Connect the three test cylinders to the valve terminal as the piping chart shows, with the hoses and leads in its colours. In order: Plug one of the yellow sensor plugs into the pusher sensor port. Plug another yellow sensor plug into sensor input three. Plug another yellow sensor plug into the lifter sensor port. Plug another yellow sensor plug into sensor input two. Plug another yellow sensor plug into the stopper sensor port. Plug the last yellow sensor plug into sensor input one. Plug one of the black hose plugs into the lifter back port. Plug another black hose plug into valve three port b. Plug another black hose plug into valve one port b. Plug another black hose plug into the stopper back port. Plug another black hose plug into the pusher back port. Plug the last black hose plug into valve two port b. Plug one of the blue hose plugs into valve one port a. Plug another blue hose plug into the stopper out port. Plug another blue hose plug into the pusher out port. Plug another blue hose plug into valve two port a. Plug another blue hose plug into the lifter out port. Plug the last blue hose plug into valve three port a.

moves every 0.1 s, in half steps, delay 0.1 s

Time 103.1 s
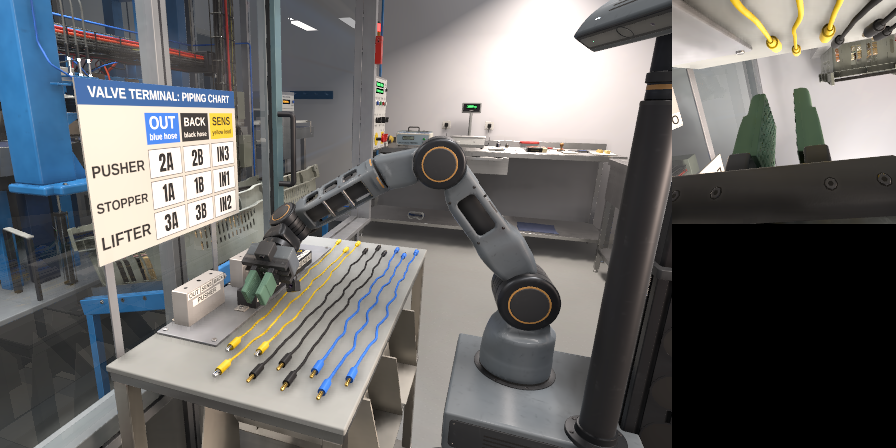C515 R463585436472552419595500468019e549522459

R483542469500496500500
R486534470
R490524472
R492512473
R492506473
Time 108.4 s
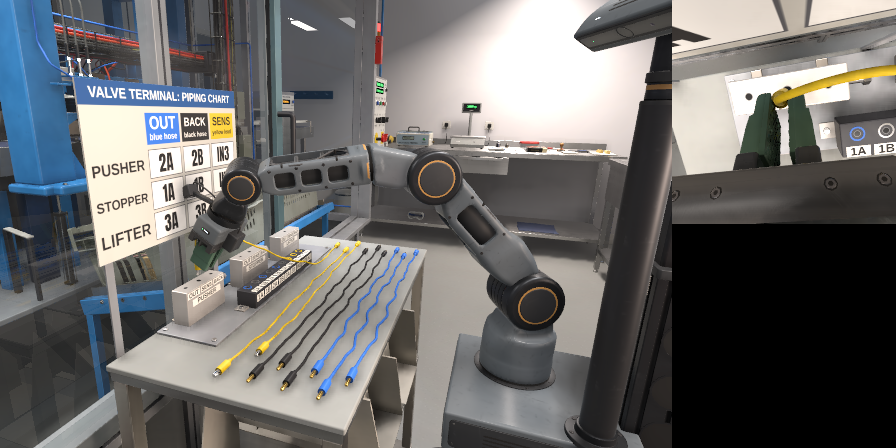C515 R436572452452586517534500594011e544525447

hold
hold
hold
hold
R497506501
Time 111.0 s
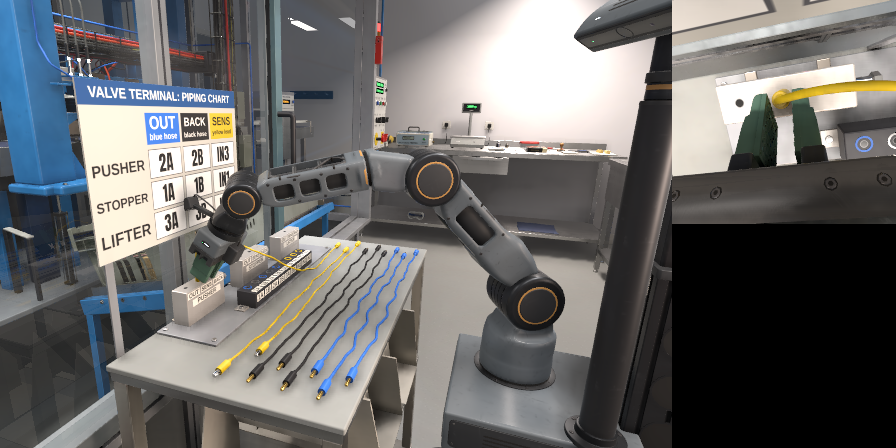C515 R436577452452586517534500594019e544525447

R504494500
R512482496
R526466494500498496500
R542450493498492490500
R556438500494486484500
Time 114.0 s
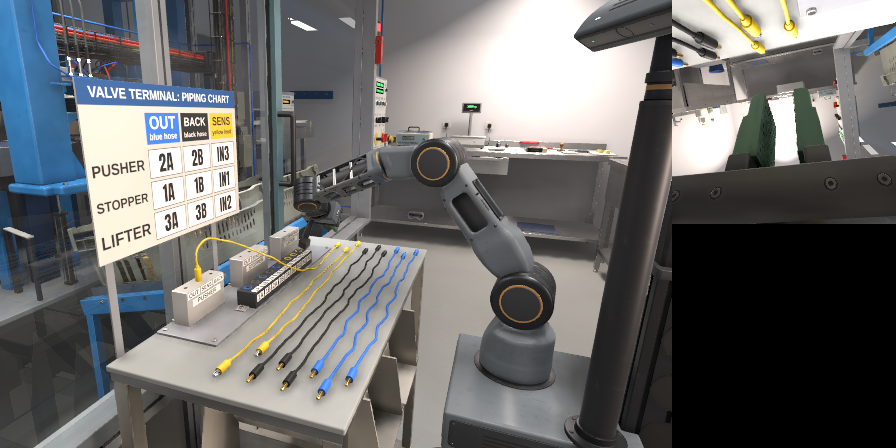C515 R501580551530556577406501535019e554522473

R499528519512488498500
hold
R499504502
hold
hold
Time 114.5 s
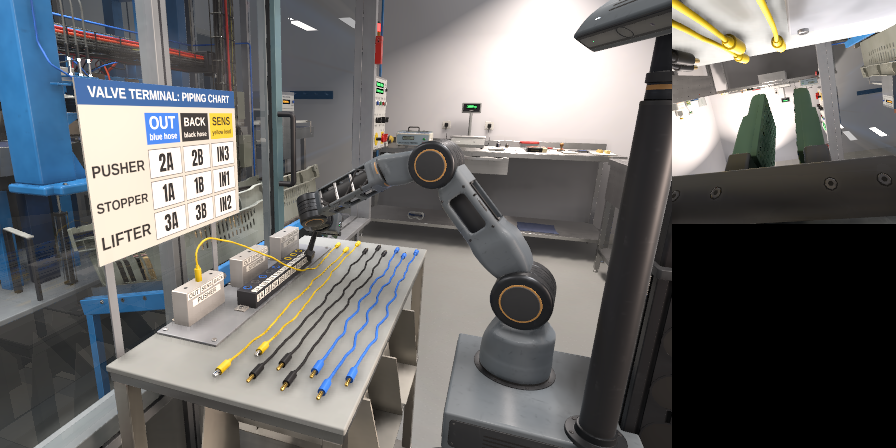C515 R500584554526552581405500530019e554522474

R508510516501498498500
R516522535
R519532543500498500500
R516536539
R512534533
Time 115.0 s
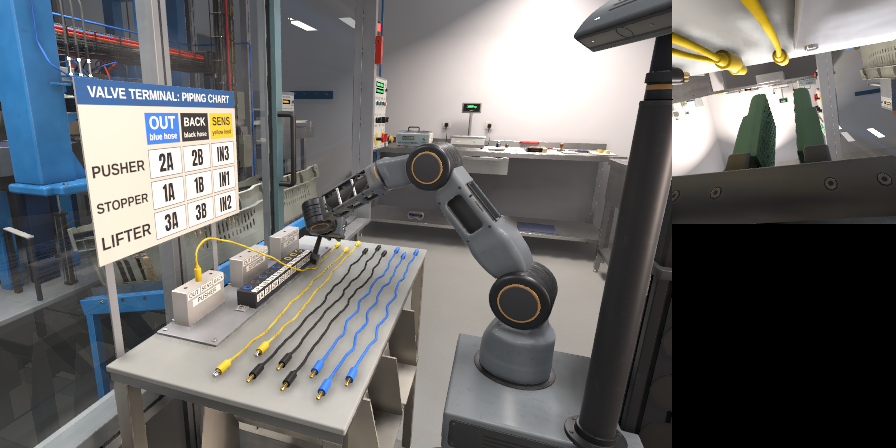C515 R504590562525552582404501529019e553525478

R509528530
R508520523
R505514515
R501510507
R501508503
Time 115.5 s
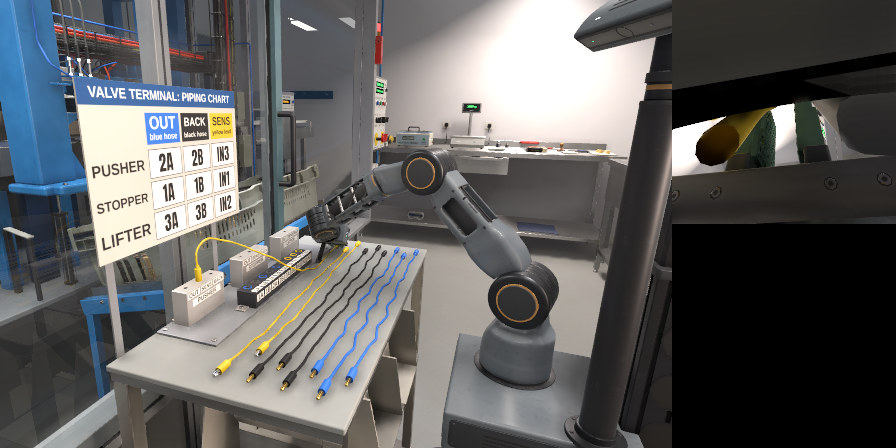C515 R506595567525552582404501529019e552528482

R502506501
R500504500
hold
hold
R500504500500500500481
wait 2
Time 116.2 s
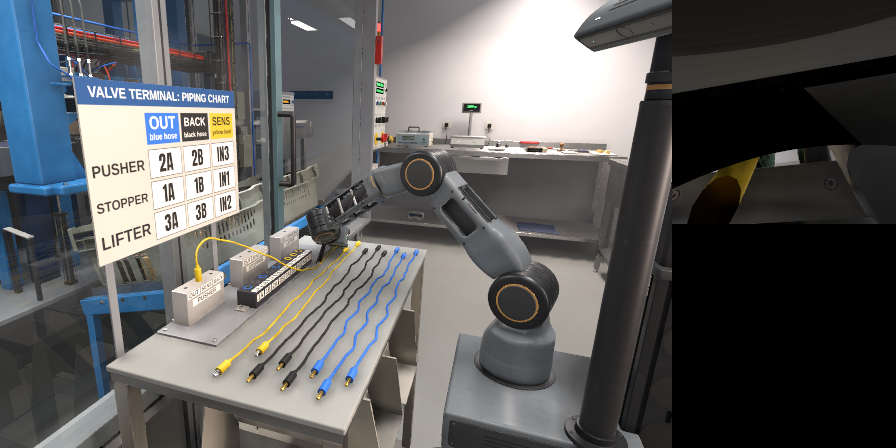C515 R506596567525551582404500529019e552528482

hold
hold
hold
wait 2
R500492500493500501500
R503482499485500505500
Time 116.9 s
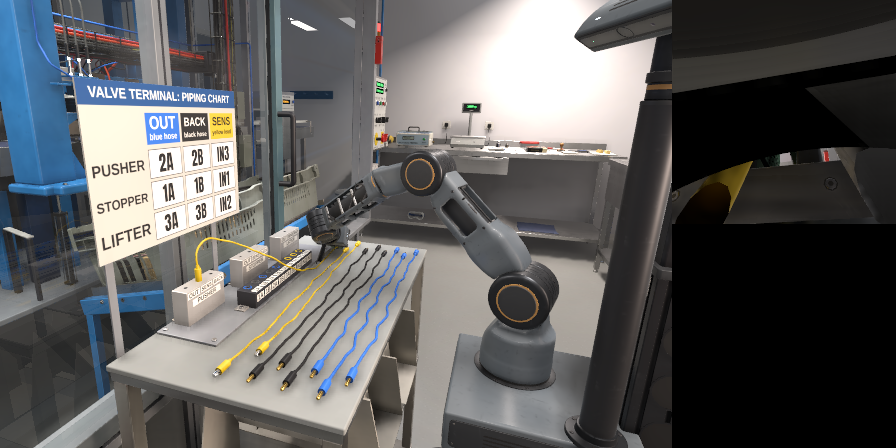C515 R506596567525552582404501529011e552528482

R504468495477502508500
R501460492470504509500
R498452490462508513500
R498448488457510515500
R497448486456510517500
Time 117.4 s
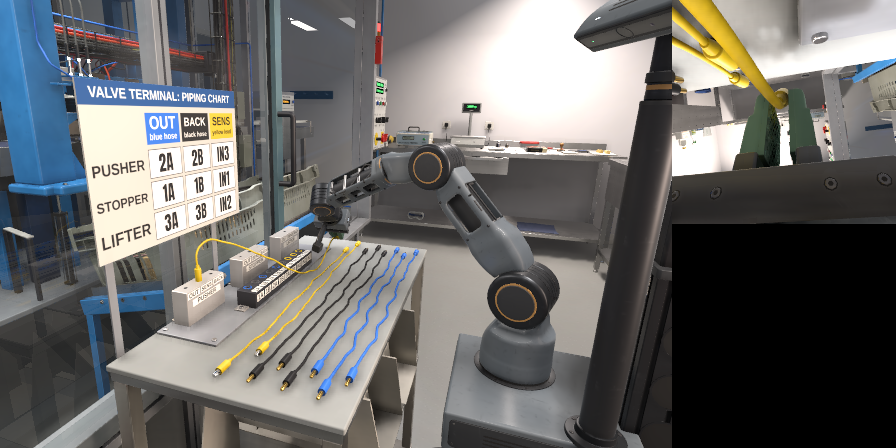C515 R506586565523574563406501533011e557524482

R498450484458512517500
R497452481457514519500
R497454481457516519500
R497456481459518520500
R498458480461520521500
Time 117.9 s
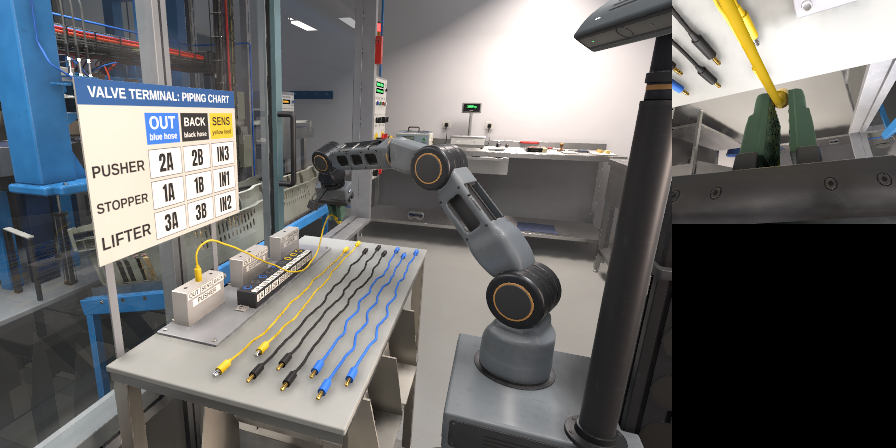C515 R505572561513596526410500544011e558527488

R497460477463522521500
R497462475463524521500
R496466472467528523500
R494470472470532524500
R492472468473536523500
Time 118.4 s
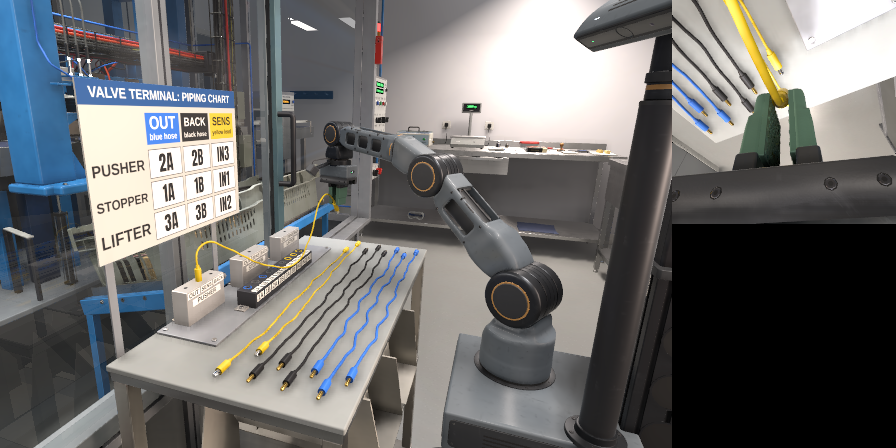C515 R504561554493600493423499564011e560530493

R490476466478538521500
R487480464483540519500
R484484465486542518500
R479488467490544518500
R475490466493544517500
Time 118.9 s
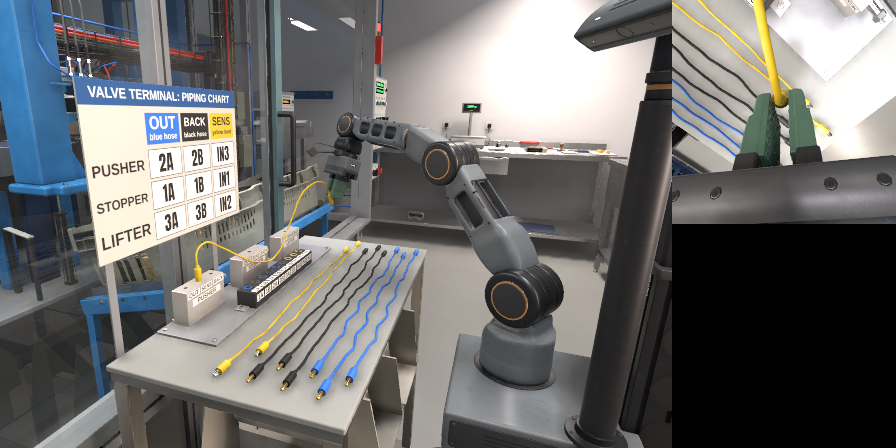C515 R500555544469594483453500588011e567520485

R471492466495544513500
R468496472497546512500
R465500470499546513500
R461502469500546511500
R456508466499548508500
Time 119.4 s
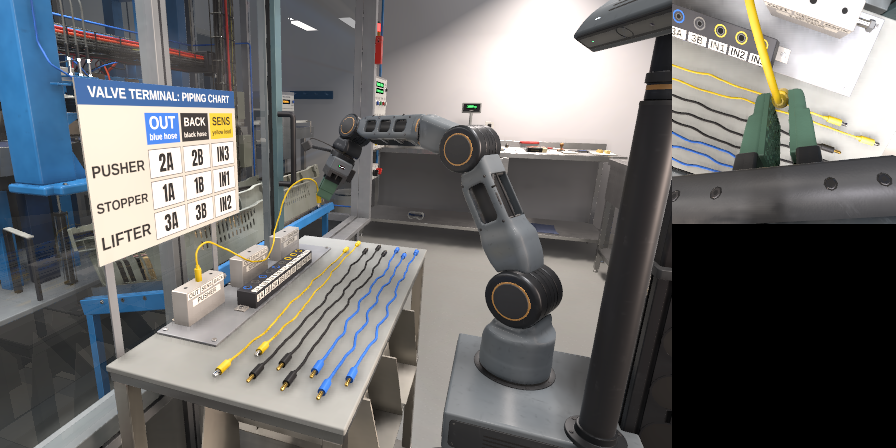C515 R491554536453588498495500600011e572513474

R454518466500546506500
R456544465500540504500
R464570468501534503500
R478580480502520501500
R492576492500508500500
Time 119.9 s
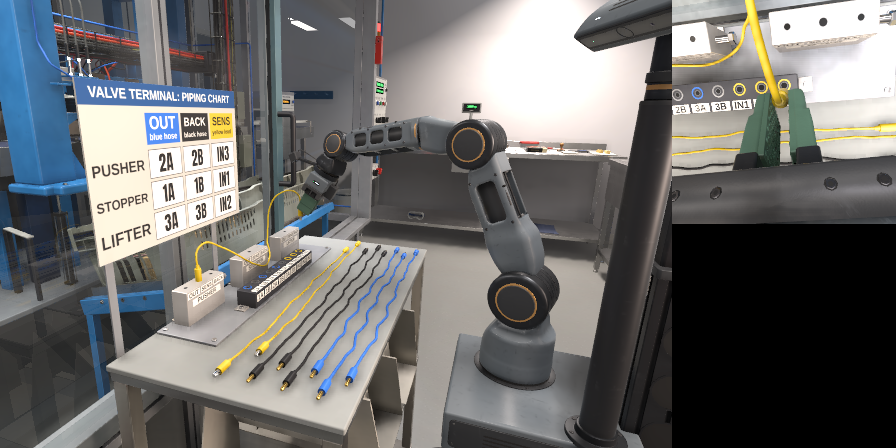C515 R480566526452586516532500595011e571512468

R499562497
R501548498
R500534500
R502524501
R500512500
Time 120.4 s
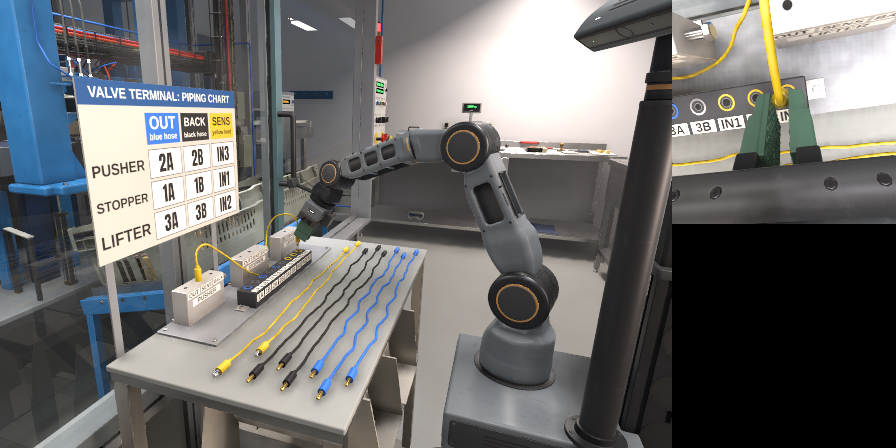C515 R480580526452586517534500594011e569513469

hold
R500500500
hold
hold
R502506501
R502512501
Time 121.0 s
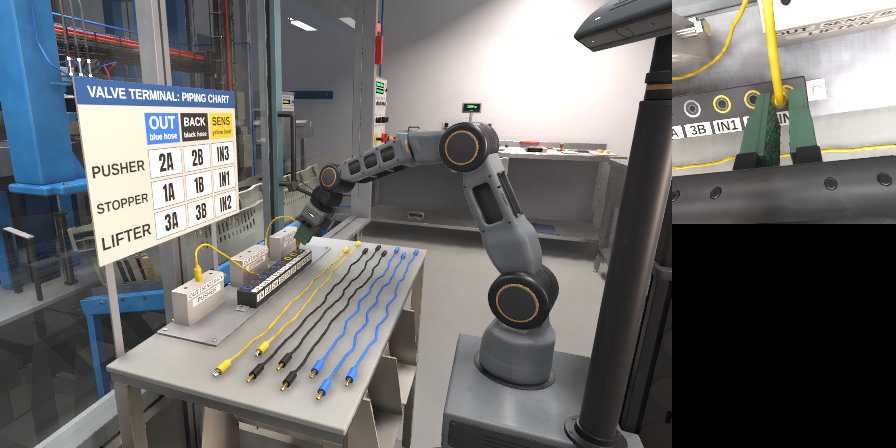C515 R480582526452586517533500594011e568513469

R502514501
R500512500
R500508500
hold
hold
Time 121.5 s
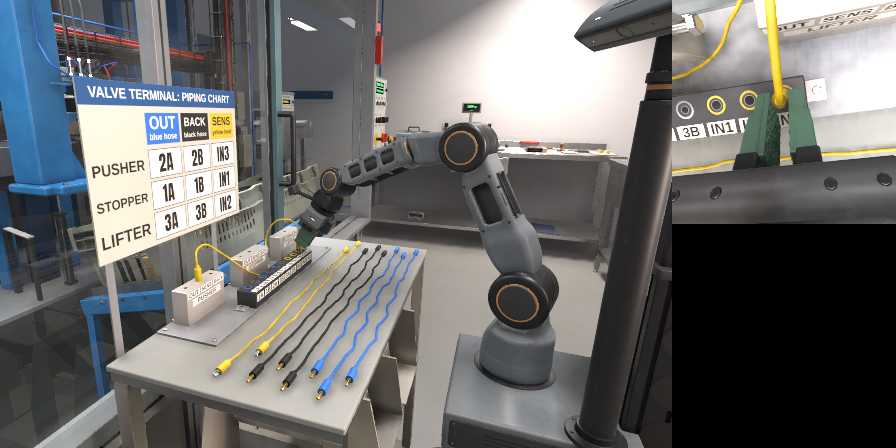C515 R480584526452586517533500594011e568513469

R500512500
R500520500
R500524500
R500528500
R500528500
R500518500
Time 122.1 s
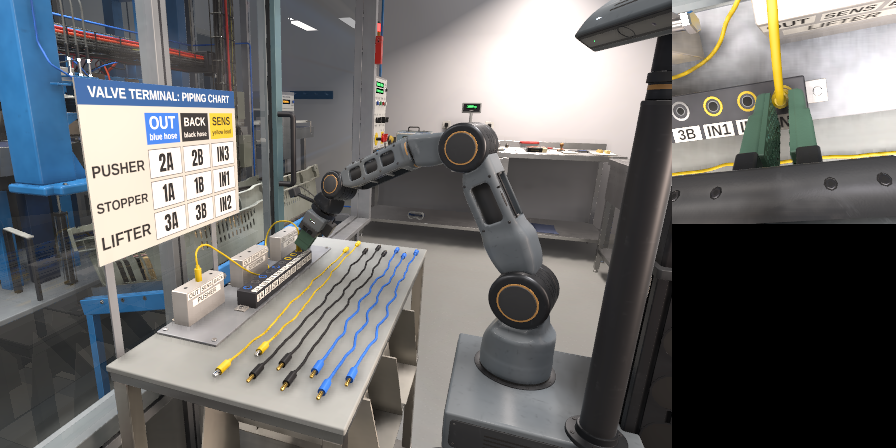C515 R480586526451585518533500594011e568514470

R500508500
R500500500
R500498500
hold
hold
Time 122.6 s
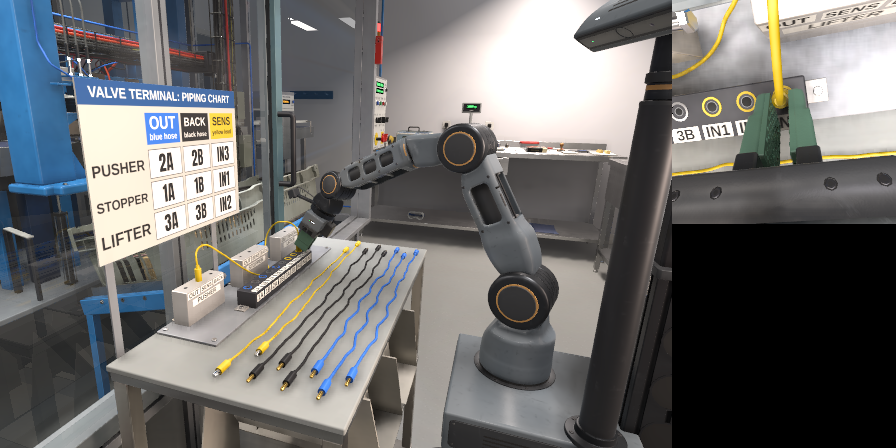C515 R480586526452586517533500594011e568514470

R500498500500500500510
R500498500500500500508
hold
hold
R505494498
R510482496
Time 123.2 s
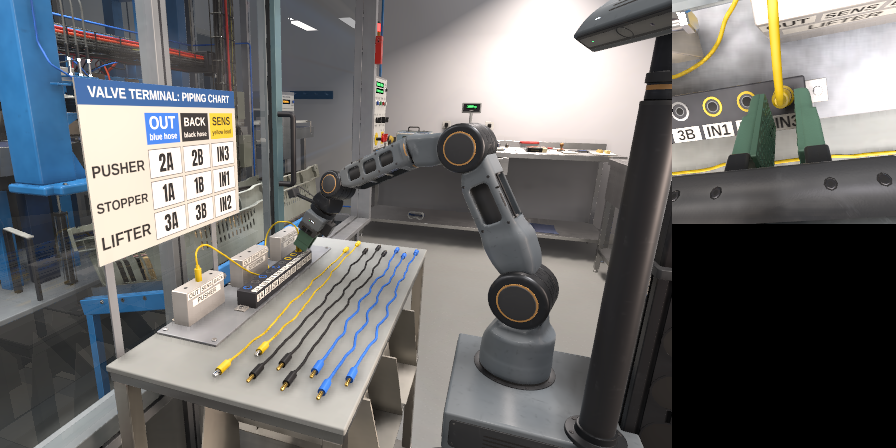C515 R480585526452586517533500594019e568513470

R520462493500496496500
R527444492498494490500
R536428491495488485500
R542418493493480475500
R541418495492474468500
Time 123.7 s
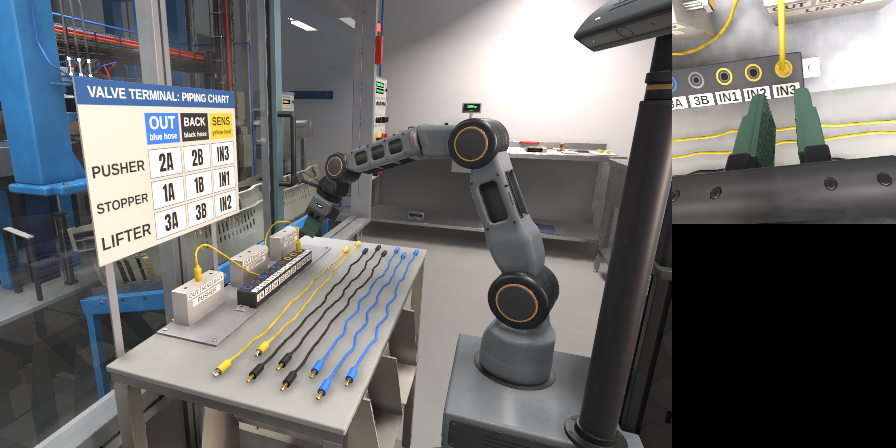C515 R488571524459590512526500596019e573511467

R537430500493472465500
R530446506495470465500
R526458511498468464500
R522470516499468465500
R516478518501466466500
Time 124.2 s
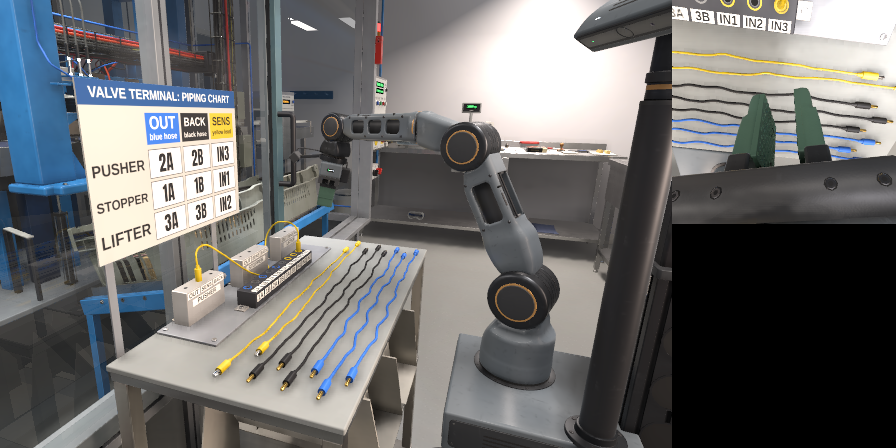C515 R496555525488599500498499600019e566515473

R514488519503466467500
R513494521505466467500
R510500522507466468500
R510504522510466470500
R509510521512466470500
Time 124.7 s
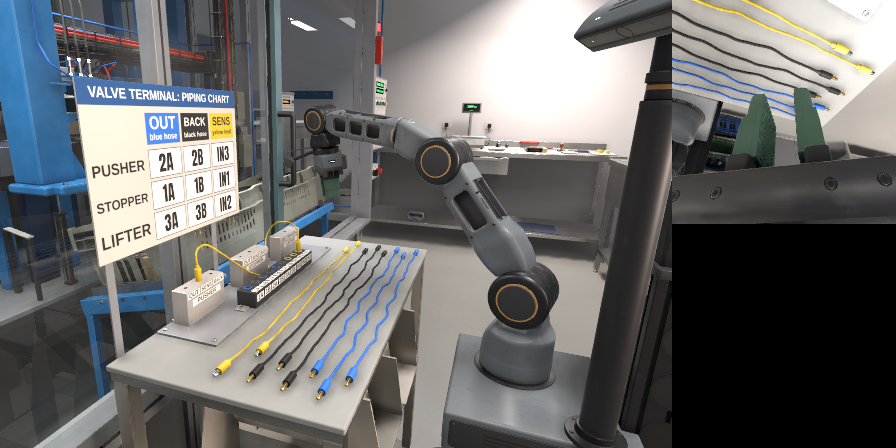C515 R500552531518598506466500594019e556523478

R509514521514466471500
R507518520516466472500
R508522516517466475500
R506526516519466475500
R505532513521466476500
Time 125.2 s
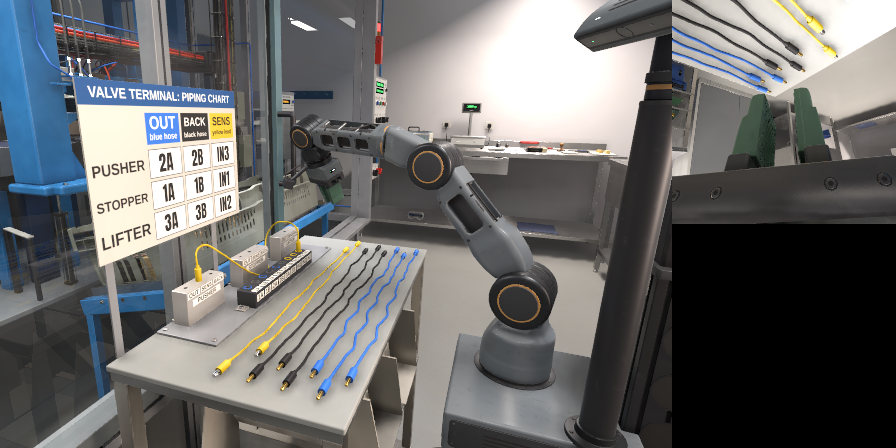C515 R502557536537588529437500578019e554523475

R504538510523466477500
R507544509524466480500
R506550511526466480500
R508558512527468483500
R507560514526470485500
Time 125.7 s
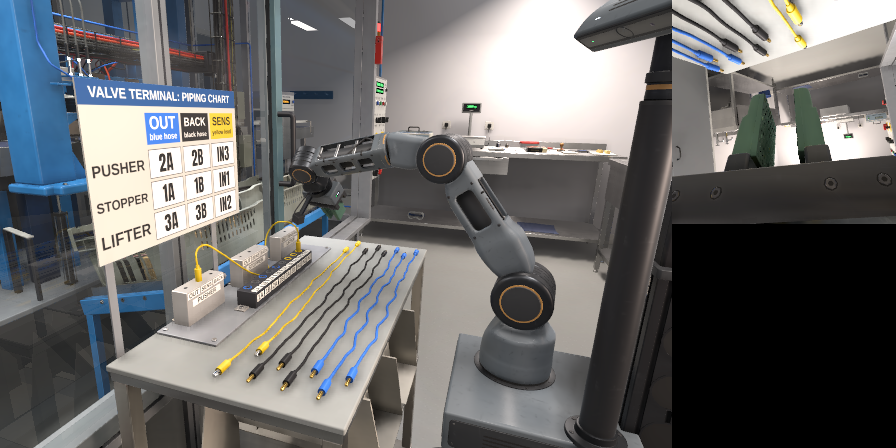C515 R504569539539570560416501554019e558518469

R509556515523472486500
R509550515519478491500
R508540512516482494500
R505526509510488496500
hold
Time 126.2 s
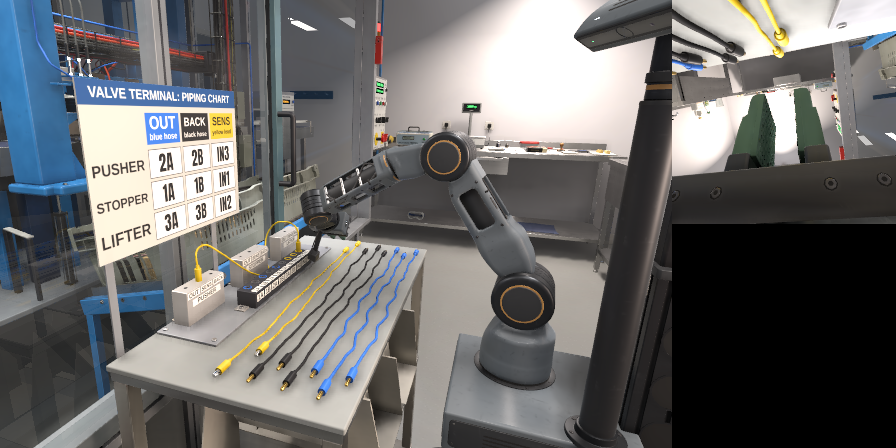C515 R507583543530553580406501534019e558518468

hold
R500500500
hold
R500510506
R502524516
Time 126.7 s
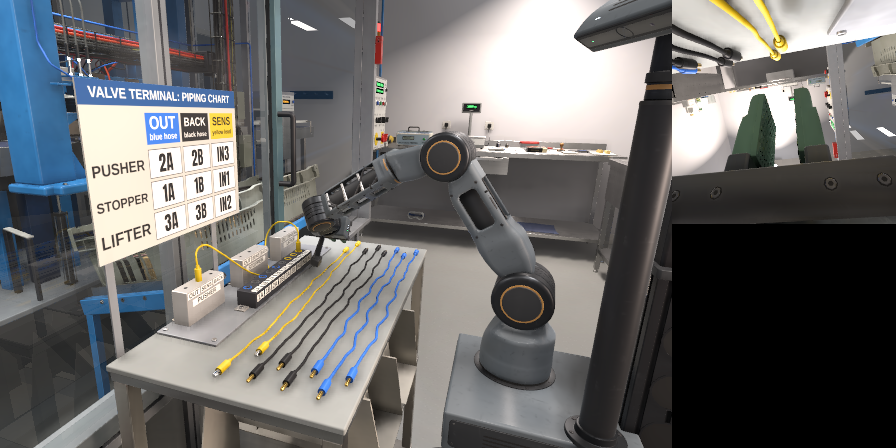C515 R507584544529552580406501534019e558518469

R503536523
R506542528
R507538529
R510528528
R511516526
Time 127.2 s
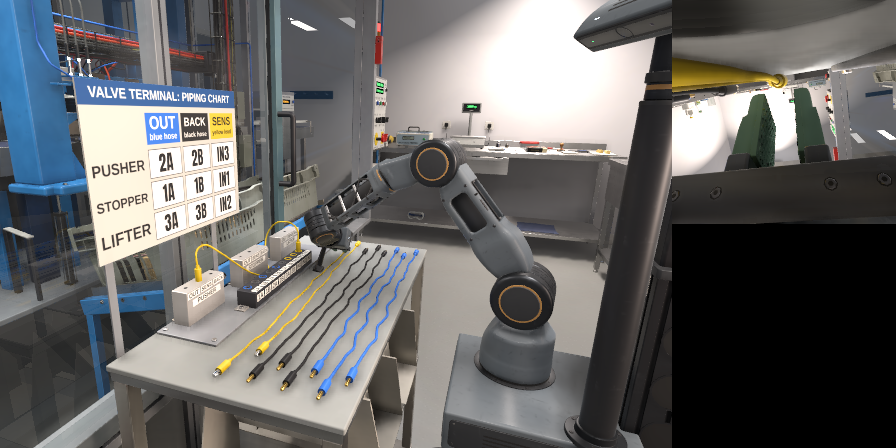C515 R508594551529552580406501534019e554522474

R513510525
R515504521
R512502518
R508504512
R504506506
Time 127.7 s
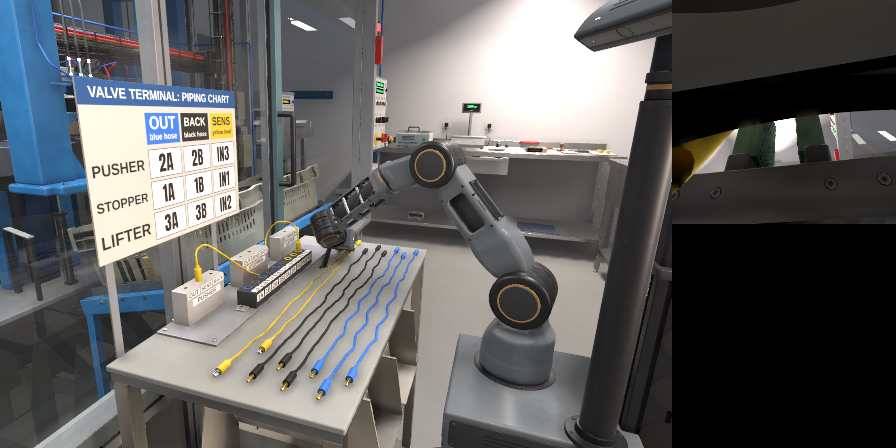C515 R511595556529552580406501534019e555523476

R501506503
hold
R501506503500500500480
hold
hold
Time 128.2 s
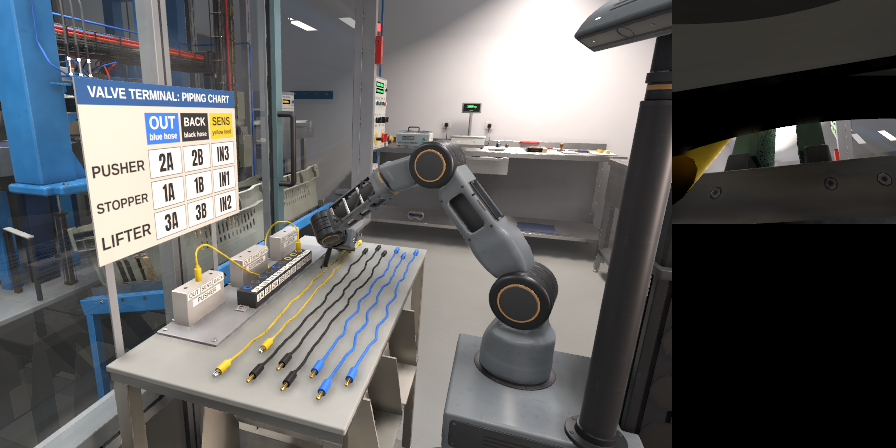C515 R512595557529552580406501534016e555523477

hold
hold
hold
hold
hold
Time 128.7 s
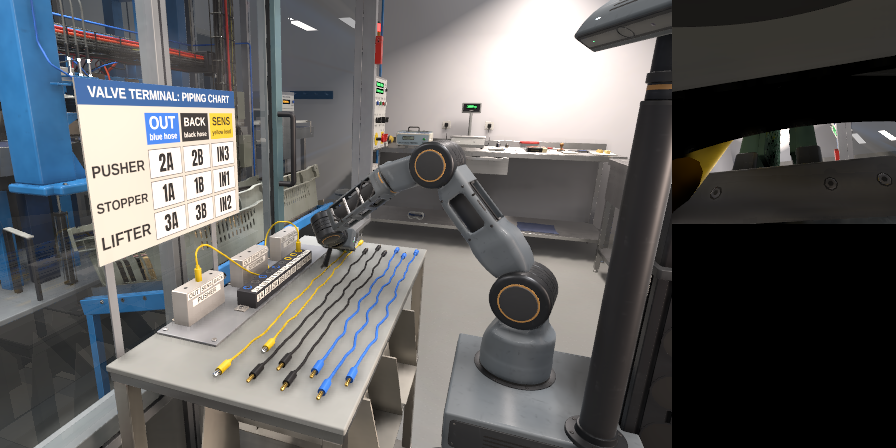C515 R512595557530552580406502534011e555523477

R502488496494502504500
R502470490486504507500
R503452482481510509500
R501444477476518510500
R497440471473526513500
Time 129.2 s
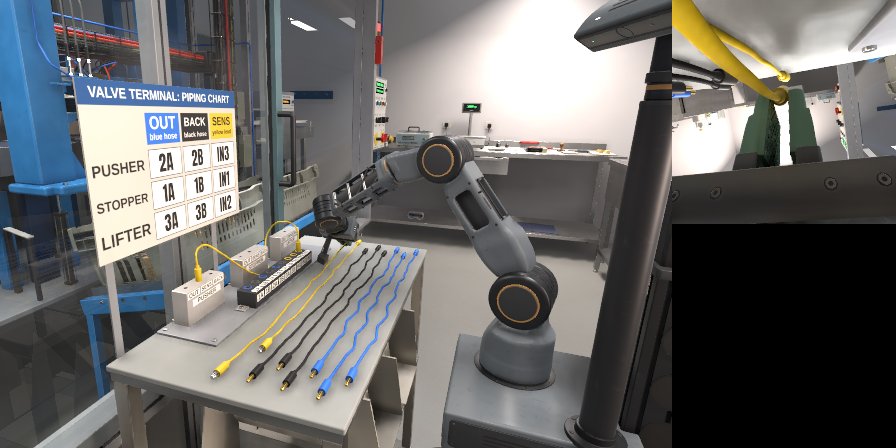C515 R512586553532564570409500541011e559519474

R494438467470532516500
R490440466471534518500
R490444468473536519500
R489448469474536520500
R488452471476538522500
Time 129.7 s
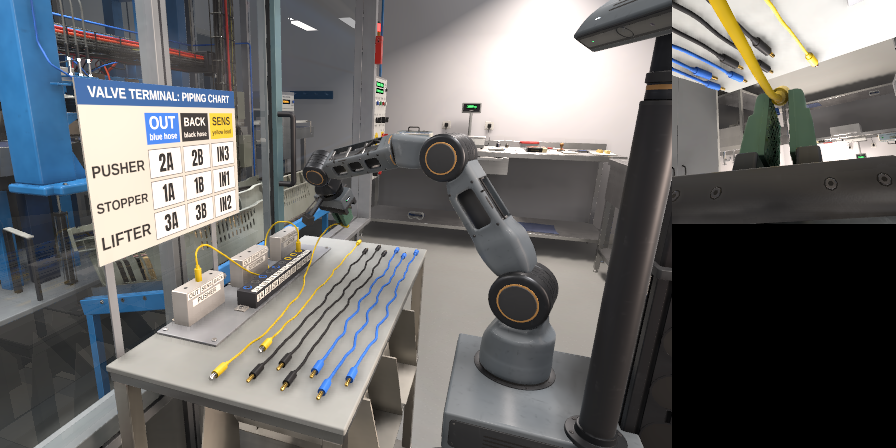C515 R510570544536584539426500567011e560519475

R485456474477538523500
R481458477481538525500
R480462481483538525500
R477464482484536528500
R474468485485536531500
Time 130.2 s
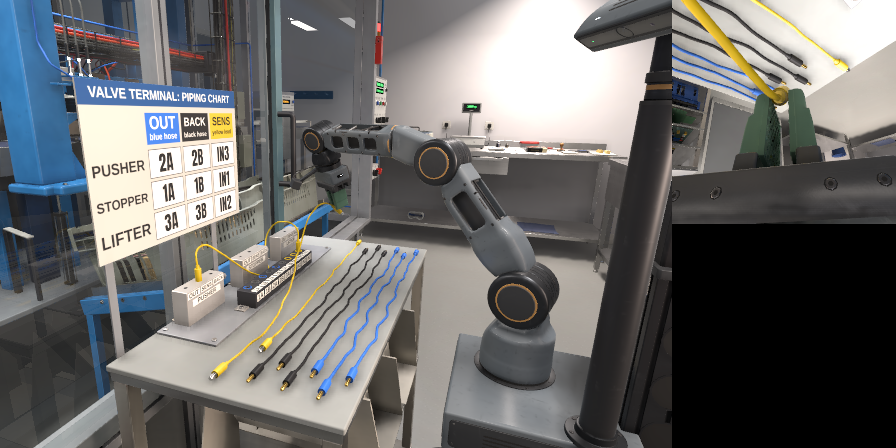C515 R504559538523597512454500589011e558522479

R470470490487536531500
R466472492489534532500
R463476495491534533500
R461480499494534534500
R457484504497534533500
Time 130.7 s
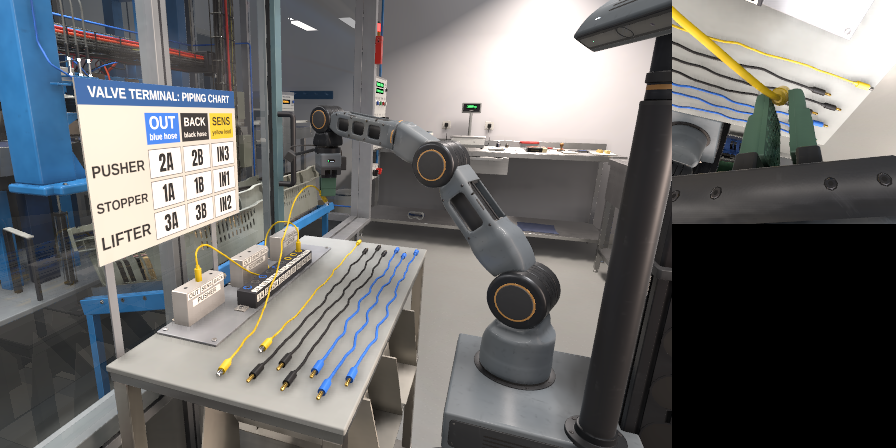C515 R495552536494600499487500599011e559523482

R452486506499534534500
R446492510501534535500
R439498516502534536500
R432508522505534535500
R430532527508532532500
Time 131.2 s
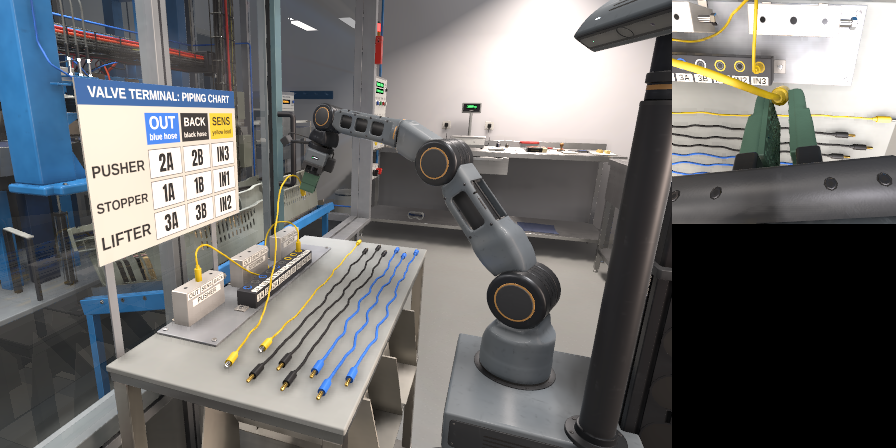C515 R479550540463593507520500598011e559523481

R432554528508526527500
R455568520506518518500
R480574511503508508500
R497564503503502503500
R500552500
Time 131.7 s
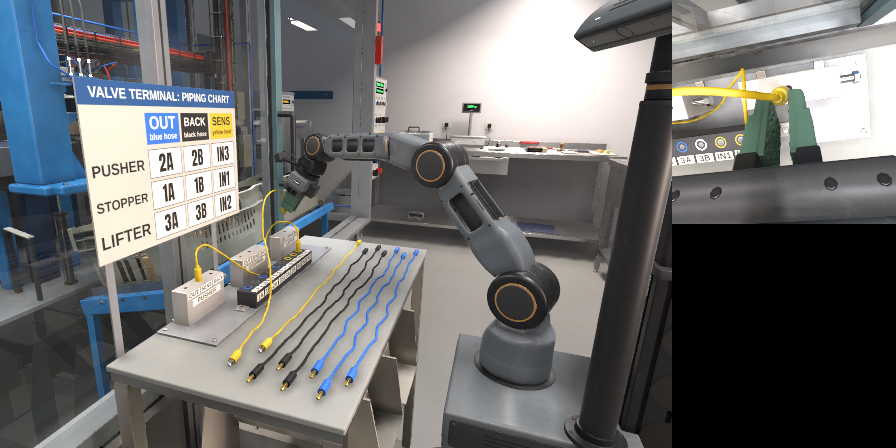C515 R469567544452586517534500594011e558523481

R501536498
R501526498
hold
R500504500
hold
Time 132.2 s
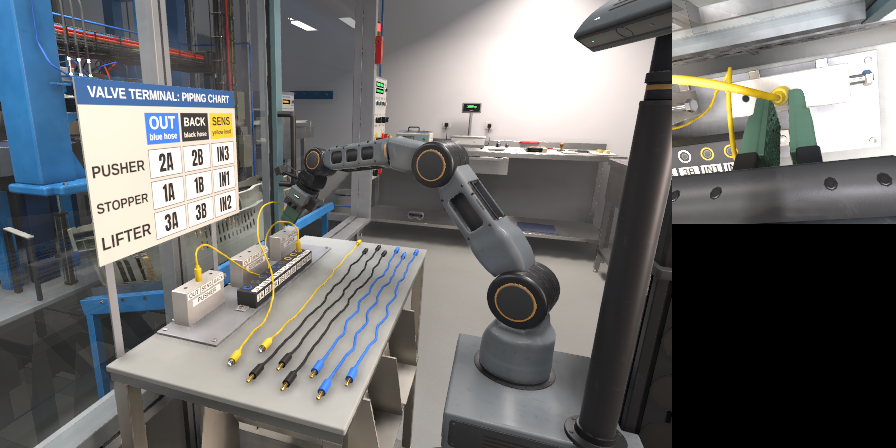C515 R469573544452586517534500594011e557523481

hold
R500506500
R502512501
R502514501
R500512500
R500508500
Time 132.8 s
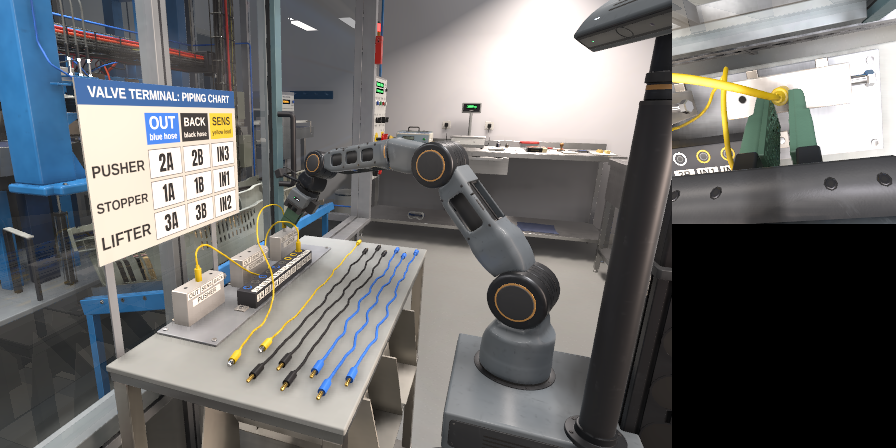C515 R469575544452586517534500594011e557523481

R500506500
hold
hold
R500514500
R500524500
R500530500
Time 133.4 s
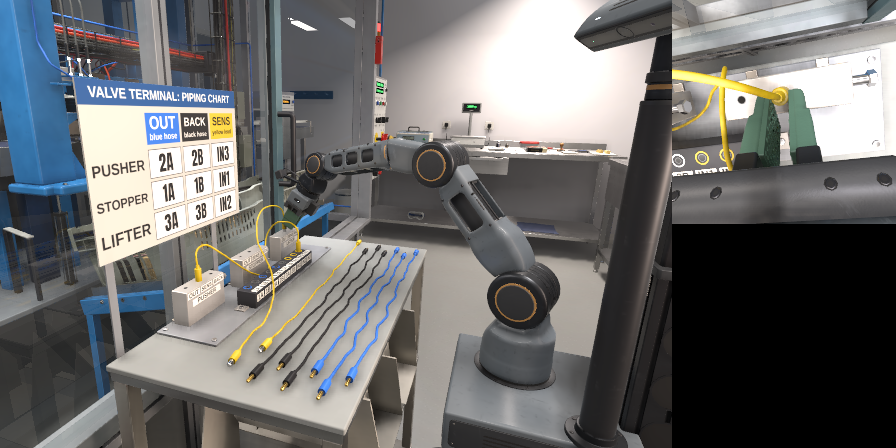C515 R469576544451585518534500594011e558523481

R500534500
R500532500
R500522500
R500512500
R500500500
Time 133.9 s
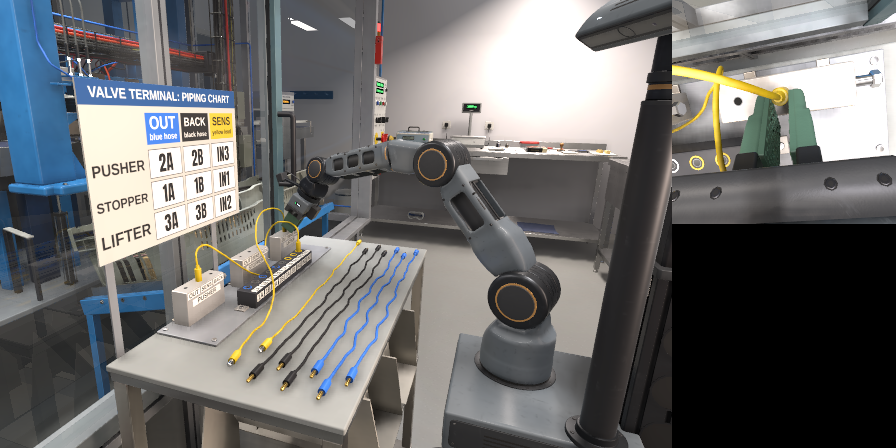C515 R469578544450585519534499594011e558523481

R500496500
hold
hold
R500498500500500500510
R500498500500500500508
hold
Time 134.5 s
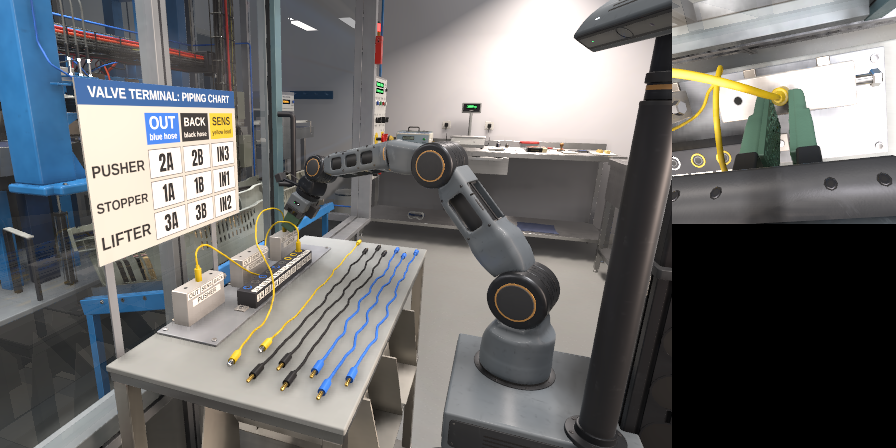C515 R469578544452586517534500594011e557524481

hold
hold
R500500500
R503494497
R511482494
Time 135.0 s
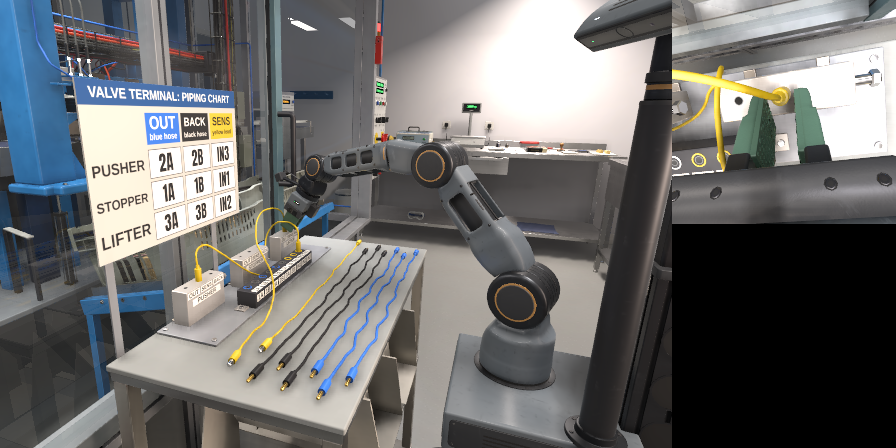C515 R469577544452586517534500594019e558523481

R524464488497504497500
R537448479495506491500
R546438463494512484500
R552434448491518475500
R552438433484524470500
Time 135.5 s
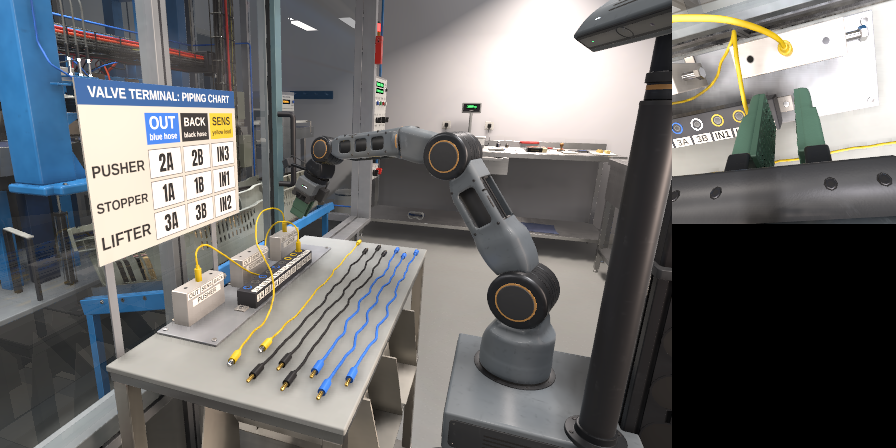C515 R480563536464592517542500591019e564517474

R544446421481528468500
R531460409479530467500
R519470402479530467500
R508480397476532468500
R501488394475532472500
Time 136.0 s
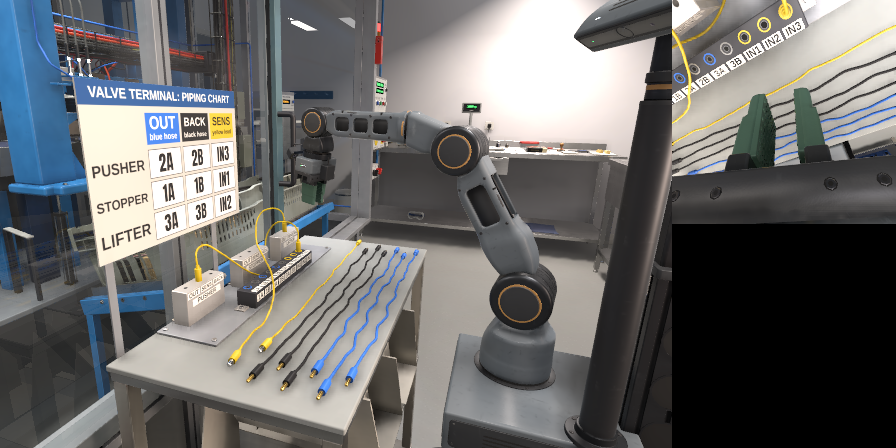C515 R488552511495600504566500575019e563515468

R491496390474532474500
R487502386471534475500
R480508386470534479500
R478512385469534481500
R473516387468534482500
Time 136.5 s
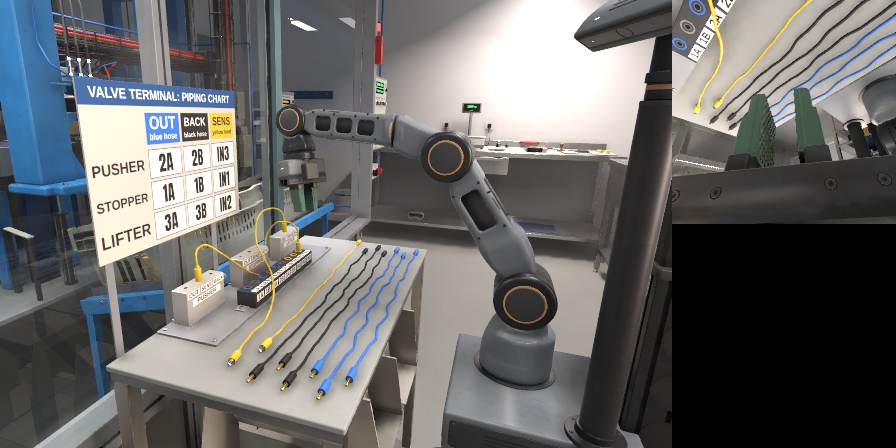C515 R484553480513596477586500551019e556518463

R471520388468534484500
R468526389466534488500
R465532392465534490500
R462540398464534492500
R462546404464534494500
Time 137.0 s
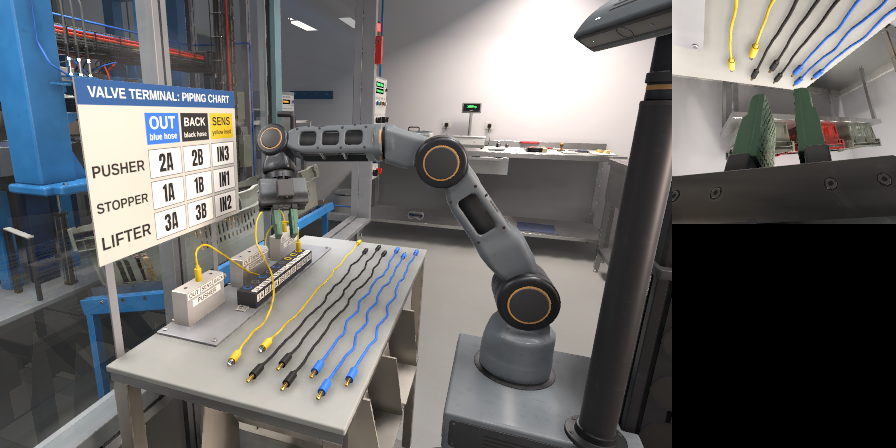C515 R475561451512583445598500521019e552520459

R461554412463534495500
R459562420462534497500
R460566434463532500500
R468564448469528502500
R473556461475524503500
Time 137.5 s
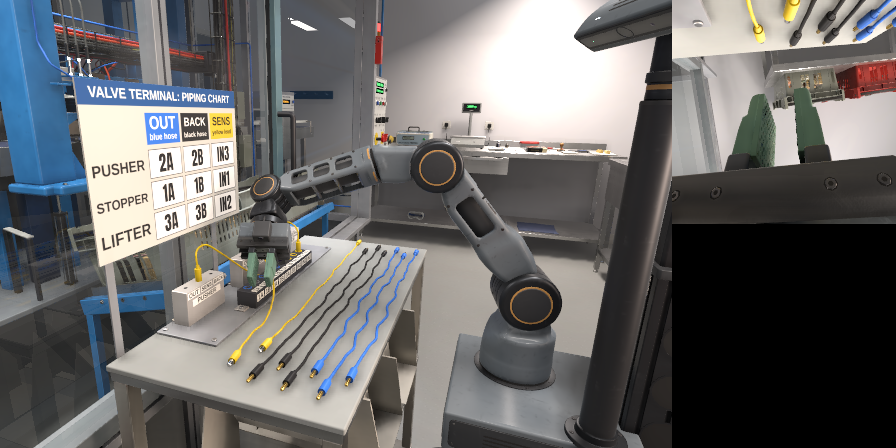C515 R466577431494560420600500492019e549522457

R480544474481520503500
R488532486488512504500
R496514494495506502500
hold
hold
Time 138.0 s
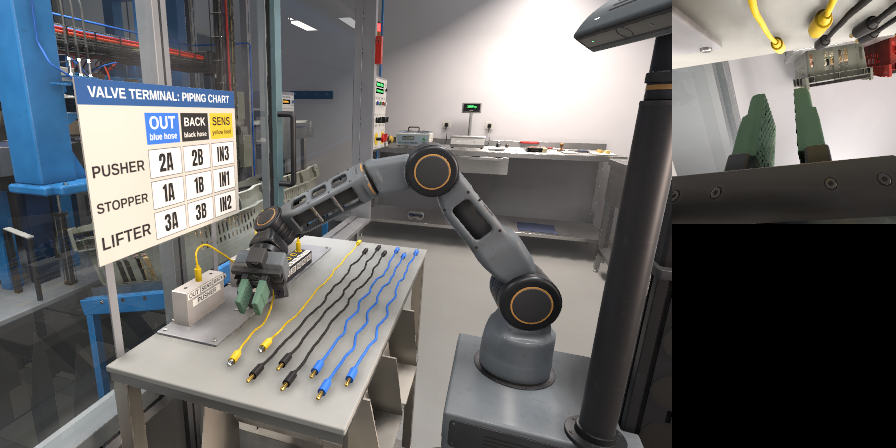C515 R463583427484552416598500482019e547523457

hold
R493516491
R487532479498498499500
R486542472
R488542471
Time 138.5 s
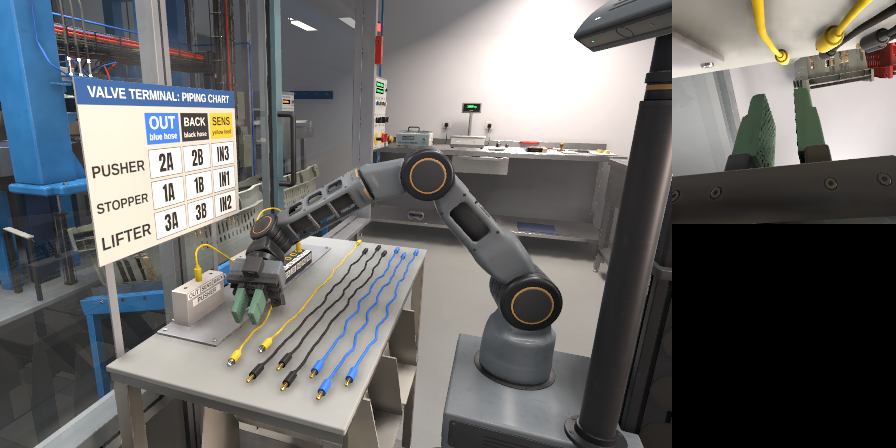C515 R461589424485552416599500483019e543526456

R491532470
R494522472
R498512473
R501506472
R501504477
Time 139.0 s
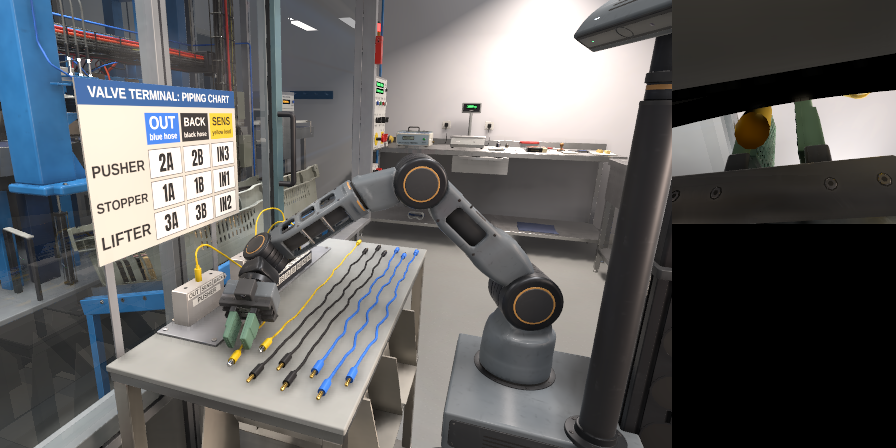C515 R460595416485552416598500483019e541528452

R501504483
R500504489
R500504496
R500504500
hold
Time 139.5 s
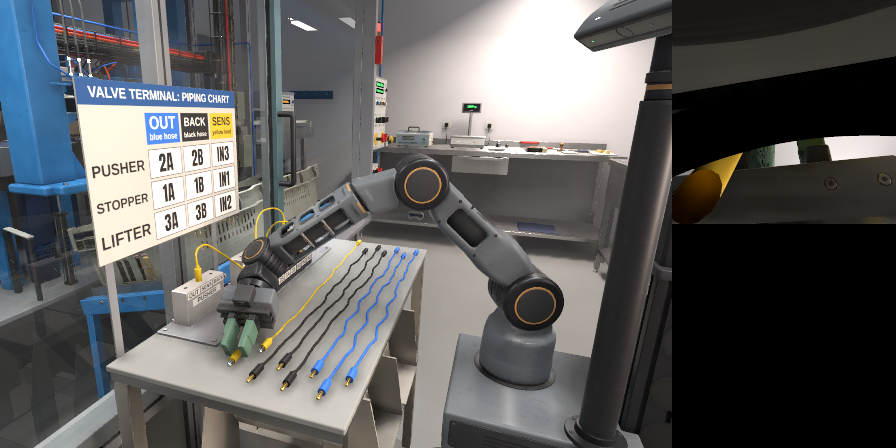C515 R460596413485551416598500483019e540528451

R500502500
R500502500500500500481
hold
hold
hold
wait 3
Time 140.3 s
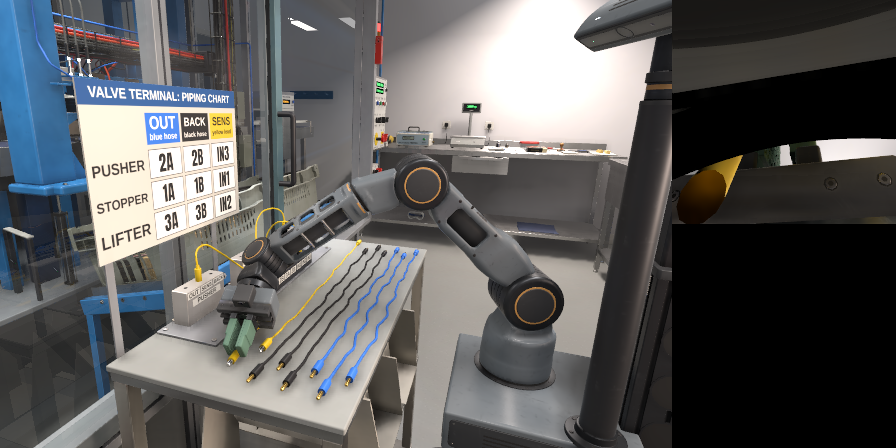C515 R459596413485551416598500483011e540528451

hold
R500492500507500499500
R502480501516498498500
R504464502523498497500
R506456502531496493500
R512448503540494493500
